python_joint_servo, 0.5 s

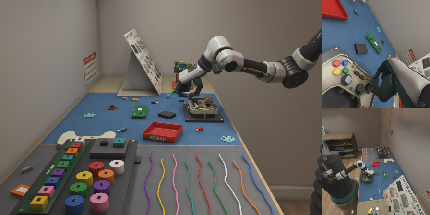R joints 8 35 105 6 -81 21, 453 -480 45, -11 -28 -95, 94 -35 -1, 0, tips 17 35 106, 19 57 107, 7 44 70, -10 41 62, -21 40 56. Torso joints 337. Base. Camera 903 553 372, -30 -90 -31, -95 32 0
arm.servo_j([0.133, 0.618, 1.829, 0.110, -1.408, 0.365])
arm.gripper.move(0.000)
arm.move_thumb(0.017, 0.035, 0.106)
arm.move_index(0.019, 0.057, 0.107)
arm.move_middle(0.007, 0.044, 0.070)
arm.move_ring(-0.010, 0.041, 0.062)
arm.move_little(-0.021, 0.040, 0.056)
torso.move(0.337)
base.move(0.000, 0.000, 0.000)

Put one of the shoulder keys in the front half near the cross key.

arm.servo_j([0.098, 0.662, 1.840, 0.186, -1.362, 0.424])
arm.move_thumb(0.018, 0.036, 0.106)
arm.move_index(0.018, 0.055, 0.107)
arm.move_ring(-0.010, 0.041, 0.063)
